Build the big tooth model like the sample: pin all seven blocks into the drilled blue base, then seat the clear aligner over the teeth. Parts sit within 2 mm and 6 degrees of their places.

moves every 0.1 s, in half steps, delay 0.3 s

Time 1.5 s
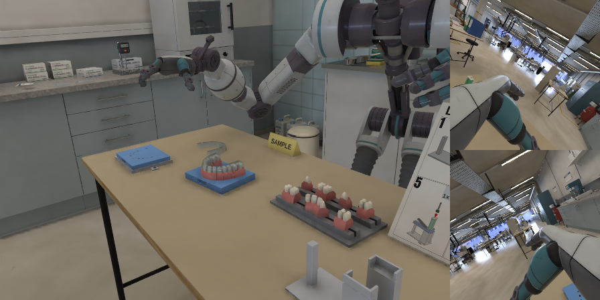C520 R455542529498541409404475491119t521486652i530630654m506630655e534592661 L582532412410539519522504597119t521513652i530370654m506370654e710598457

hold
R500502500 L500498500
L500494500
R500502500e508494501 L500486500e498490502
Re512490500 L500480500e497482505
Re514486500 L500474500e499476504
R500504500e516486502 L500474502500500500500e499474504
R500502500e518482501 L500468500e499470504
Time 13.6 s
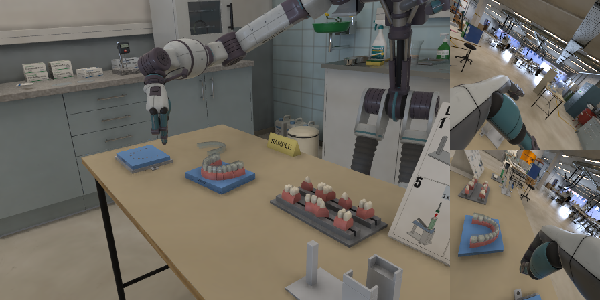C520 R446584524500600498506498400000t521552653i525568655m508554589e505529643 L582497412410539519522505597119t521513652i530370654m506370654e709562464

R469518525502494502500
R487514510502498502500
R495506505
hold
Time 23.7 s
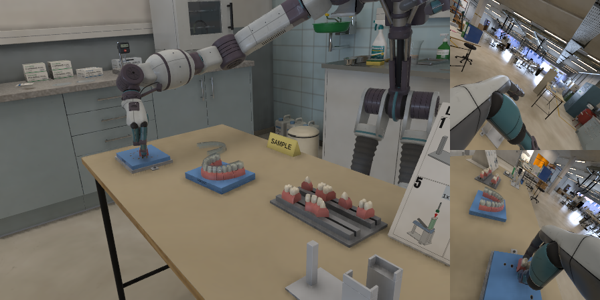C520 R427599539500600500518500402012t522536653i523581655m509555579e504531633 L582497412410539519522505597119t521513652i530370654m506370654e709562464

R500508500
R500516500t501505499i501494499
R500514500t500502500i500498500
R500502500t500499500i500501500
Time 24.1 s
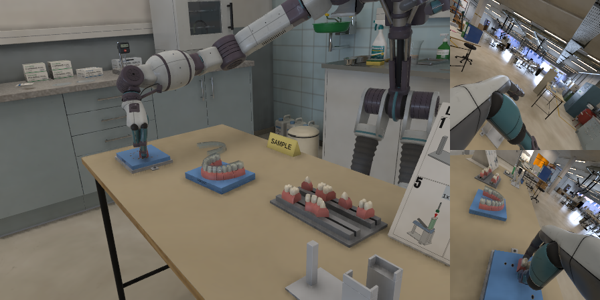C520 R427600539500600500518500402012t522536653i523581655m509555579e504531633 L582497412410539519522505597119t521513652i530370654m506370654e709562464

R500498500
Rt500499500i500501500
Ri500501500
Rt500497500i499503500
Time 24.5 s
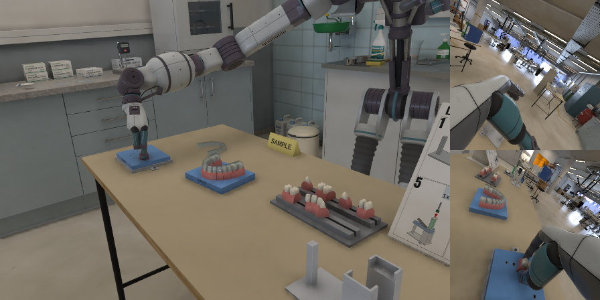C520 R427602539500600500518500402014t521535653i523582655m509555579e504532632 L582497412410539519522505597119t521513652i530370654m506370654e709562464

Rt500496500i499504500
Rm500499503
Rm500500507
R500496500t500499500m500498509
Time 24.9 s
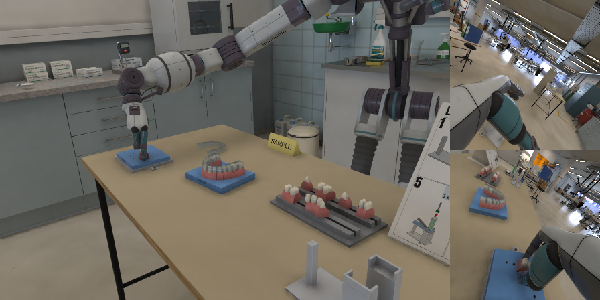C520 R427602539500600500518500402017t521533653i523584655m509555579e504532632 L582497412410539519522505597119t521513652i530370654m506370654e709562464

R500476500t500499500m500499509e493486509
R504452499500498500500m500498505e490476516
R517432491498492502500t500497500i500502499m500500503e491474522
R535428479499486504500m500501502
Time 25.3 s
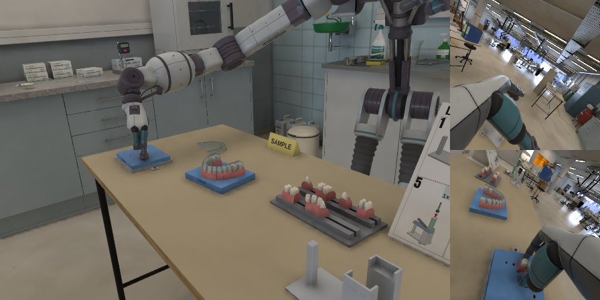C520 R427601539500600500518500402020t521530653i522587655m509554587e504532632 L582497412410539519522505597119t521513652i530370654m506370654e709562464

R565446462497474509500i500502500
R593468444496462511500m500501502
R610490435494454513500
R613496431492452513500
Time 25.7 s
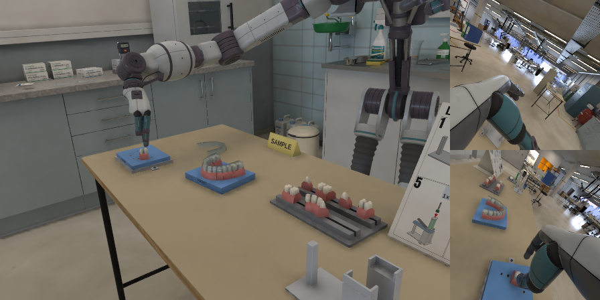C520 R432587536496600499525500403023t521528653i522588654m509553591e503527637 L582497412410539519522505597119t521513652i530370654m506370654e709562465

R615502430490452512500e508520485
R617502430489450510500e507520479
R615502432487450510500
R615504432487450510500
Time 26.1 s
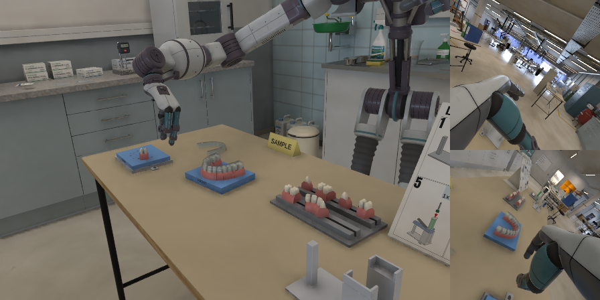C520 R454584521487599492556501417024t521527653i522589655m509554593e504529638 L582497412410539519522505597119t521513652i530370654m506370654e709562465

R615502430487450508500
R613500431485452506500
R611504433485452506500
R609504433484452504500
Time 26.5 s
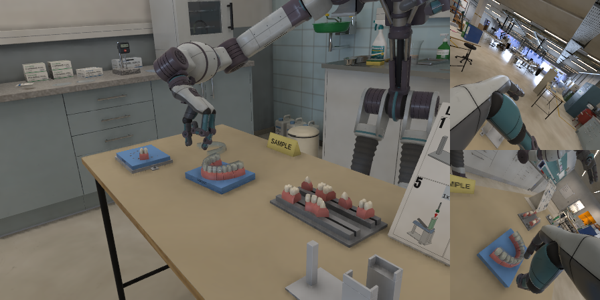C520 R479585506484596478582501443024t521527653i522589655m509554593e506535633 L582497412410539519522505597119t521513652i530370654m506370654e709562465

R611500431484452502500e513526435
R609500431484452502500e514524431
R609502431484452500500e517526425
R609502431484452498500
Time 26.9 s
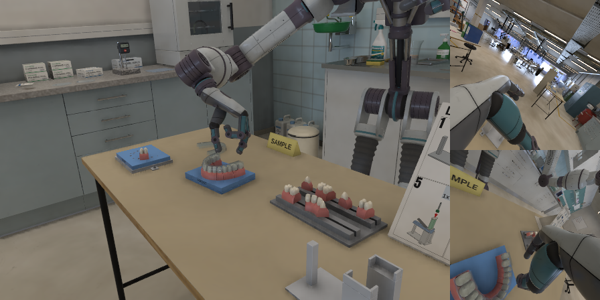C520 R503585490490592462597500475024t521527653i522589655m509554593e509542621 L582497412410539519522505597119t521513652i530370654m506370654e709562464

R607502431484452498500
R607500431483452496500
R605504432485452494500
R599506433485454494500
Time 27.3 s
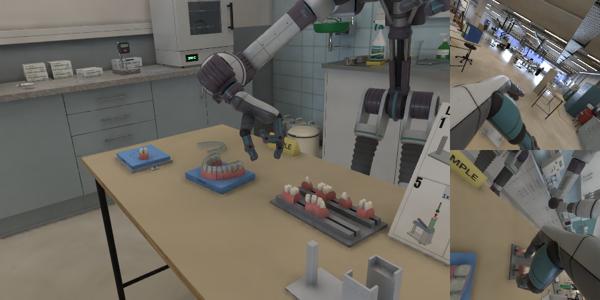C520 R527585474505586450599500511024t521527653i522589655m509554593e512547605 L582497412410539519522505597119t521513652i530370654m506370654e709562464

R584512443487462496500
R566520456491470495500
R543526473495482497500
R522526487498492498500
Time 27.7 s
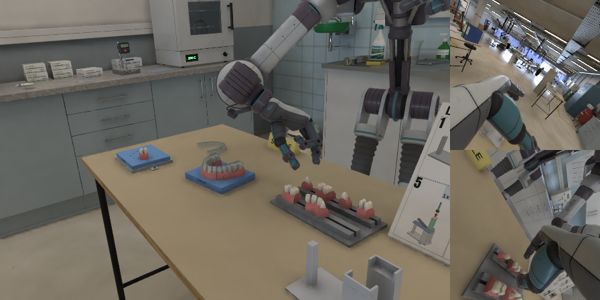C520 R550585459527579445590500545024t521527653i522589655m509554593e519551585 L582497412410539519522505597119t521513652i530370654m506370654e709562464

R507516495498496500500
hold
hold
hold
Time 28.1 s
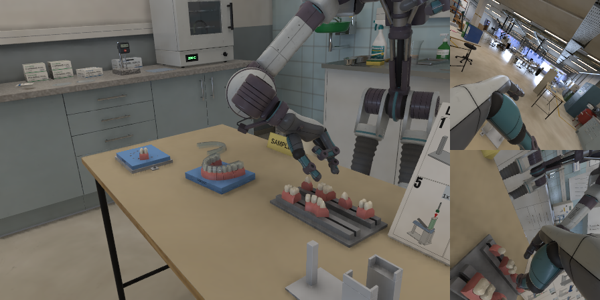C520 R558591454535577446583500555024t521527653i522589655m509554593e525553575 L582497412410539519522505597119t521513652i530370654m506370654e709562464

R500526500e500500502
R498548498
R498556498
R498546500t500501500i500498500
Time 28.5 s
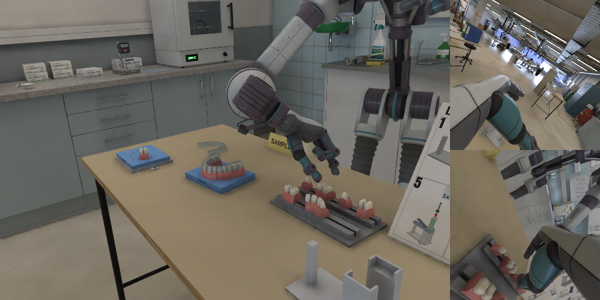C520 R558591454535577446583501556024t521527653i522589655m509554593e525553574 L582497412410539519522505597119t521513652i530370654m506370654e709562464

R500530500t500505500i500495500
Ri500495500
R500502500i500494500
Rt500503500i500494500
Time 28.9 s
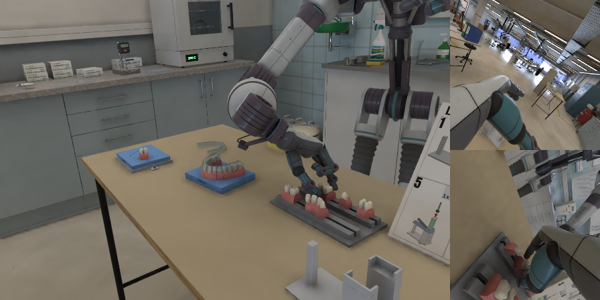C520 R558602454536576446583500556023t521528653i522588655m509554593e527555574 L582497412410539519522505597119t521513652i530370654m506370654e709562464

Rt500503500i501494500
Rt500503500i501494500
R500496500t500501500i500497499
R500474500t501505499i501494498m500500497
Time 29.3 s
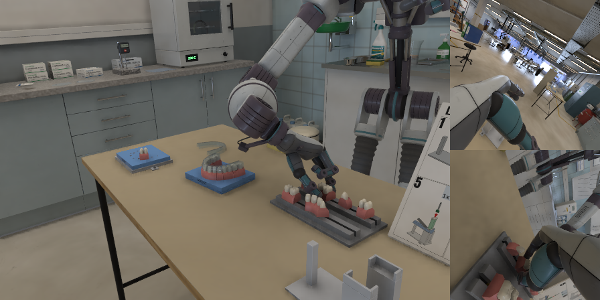C520 R558603454535577446583500556015t521533653i523581655m509554593e527556574 L582497412410539519522505597119t521513652i530370654m506370654e709562464

R496450503500502500500t501508498i501492497m500499496
R482430513500508500500i501493498
R460428532500516498500t501509498i501492498m500500496
R433444552500526498500m500500496
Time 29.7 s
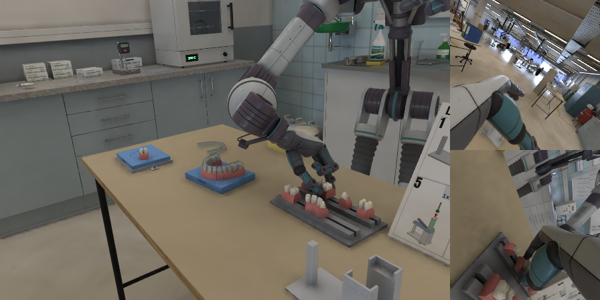C520 R558599454535577446583501555014t521533653i523579655m509554591e527555574 L582497412410539519522505597119t521513652i530370654m506370654e709562464

R411468570500536498500m500500496e460492609
R396488578500542498500m500500496
R391496581498544498500
R393502581498544498500m500500496
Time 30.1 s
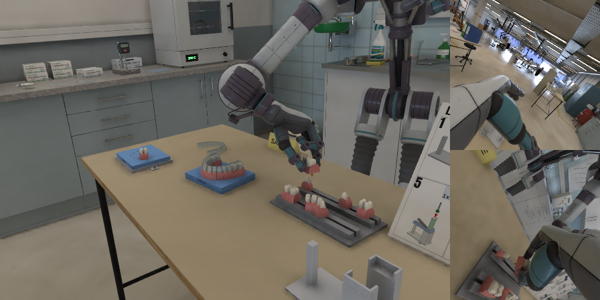C520 R547586462526577442591501542013t521533653i523579655m509554586e521553584 L582497412410539519522505597119t521513652i530370654m506370654e709562465

R393502581500544500500
R393500581500544500500m500501497
R392500579500544500500e493472612
R392502579500544500500e496468606
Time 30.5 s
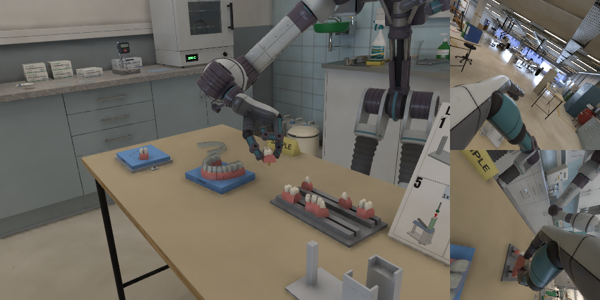C520 R523585479506576436599500510013t521533653i523579655m509554581e515551612 L582497412410539519522505597119t521513652i530370654m506370654e709562465

R392500579498544500500m500501499e501466599
R392500579498544500500
R392500577500544500500
R392502577500546500500
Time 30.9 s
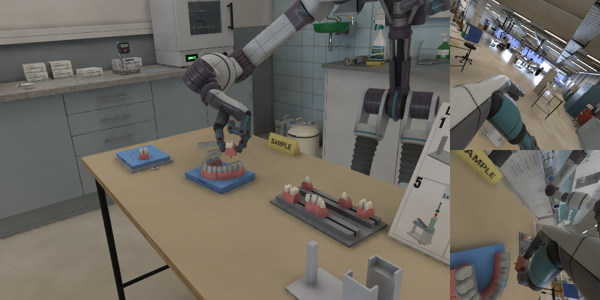C520 R499585497485577438597500477013t521533653i523579655m509555579e514546635 L582497412410539519522505597119t521513652i530370654m506370654e709562464

R390500577500546502500
R390500577500544502500
R390500575498544502500e502458556
R392502575500546502500
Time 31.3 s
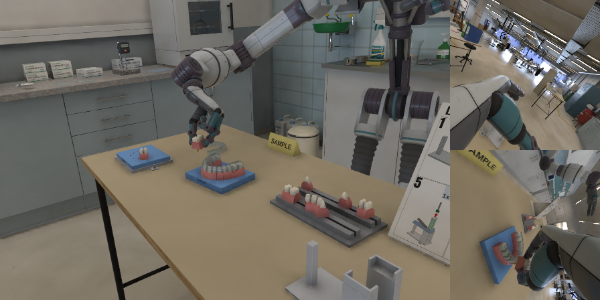C520 R475585514466577446584500446014t521533653i523579655m509556579e515538653 L582497412410539519522505597119t521513652i530370654m506370654e709562465

R396504572500544502500
R409510564500538502500
R425516552500532500500
R450522534500520502500
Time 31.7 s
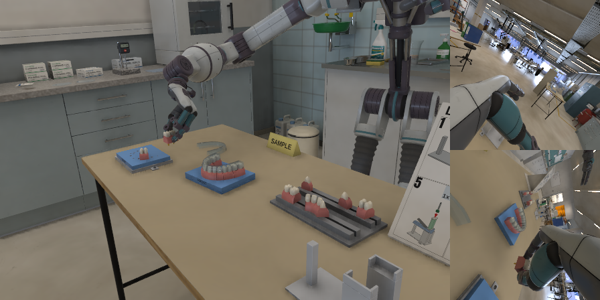C520 R451585531450577461562500422014t521533653i523579655m509556579e516530665 L582497412410539519522505597119t521513652i530370654m506370654e709562465

R474524518500512502500
R493518505
R496508501
R498502500
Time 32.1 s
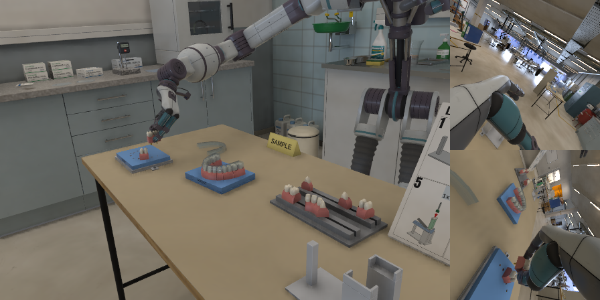C520 R436589542443577471546500411014t521533653i523579655m509556579e517527669 L582497412410539519522505597119t521513652i530370654m506370654e709562465

hold
hold
R504510499502504502500
R506520499502506502500
R504528499
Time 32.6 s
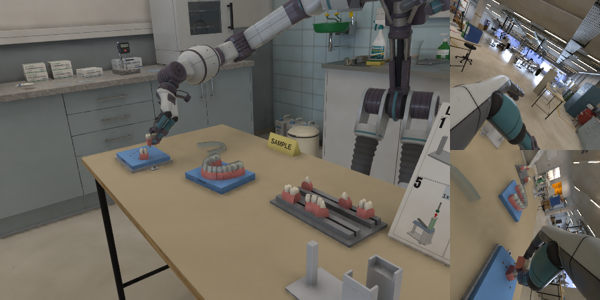C520 R436590542443577472544500410014t521533653i523579655m509556579e517528669 L582497412410539519522505597119t521513652i530370654m506370654e709562465

R502528500
R500526500
R498520500
R498512498
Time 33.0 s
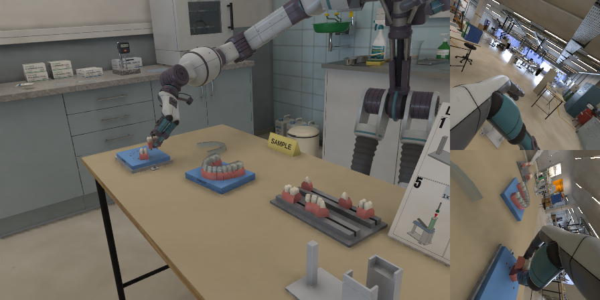C520 R436594542441577474542501409014t521533653i523579655m509556579e518529669 L582497412410539519522505597119t521513652i530370654m506370654e709562465

R500508498
R500508500
R500510500
R500508500
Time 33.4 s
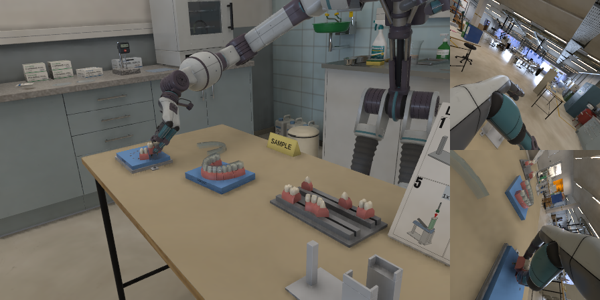C520 R436598542441577474542501409014t521533653i523579655m509556579e519532667 L582497412410539519522505597119t521513652i530370654m506370654e709562465

hold
hold
hold
R500508500
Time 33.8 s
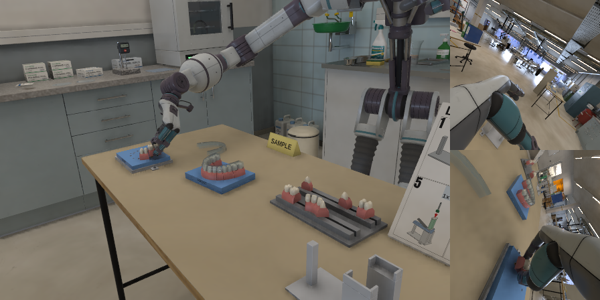C520 R436600542441577474542501409014t521533653i523579655m509556579e519533667 L582497412410539519522505597119t521513652i530370654m506370654e709562465

R500516500t501507499i501494499
Rt500502500i500498500
Rt500499500i500500499
Ri500501500
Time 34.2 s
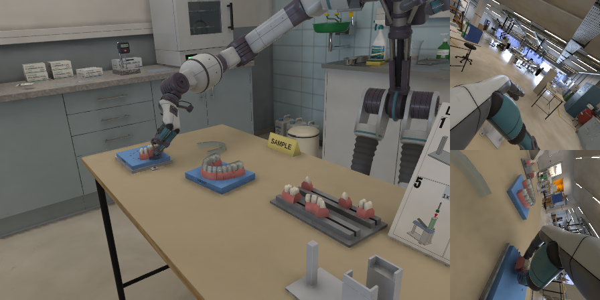C520 R436601542441577474542501409014t521533653i523579655m509556579e519533666 L582497412410539519522505597119t521513652i530370654m506370654e709562465

Rt500499500
Rt500499500i500501500
Rt501497500i500503500
Rt500495500i499506500m500499504
